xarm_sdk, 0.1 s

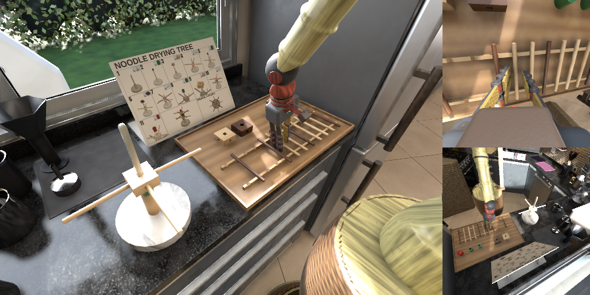R 474 -102 38, 1 -23 -97, 5 -97 23, 28. Camera 115 404 536, 61 -43 -67, -58 -81 -1
arm.set_servo_cartesian([474.4, -101.9, 38.3, 166.4, 0.3, 3.1])
arm.set_gripper_position(178)

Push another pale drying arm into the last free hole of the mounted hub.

arm.set_servo_cartesian([473.3, -101.6, 35.4, 166.4, 0.0, 3.2])
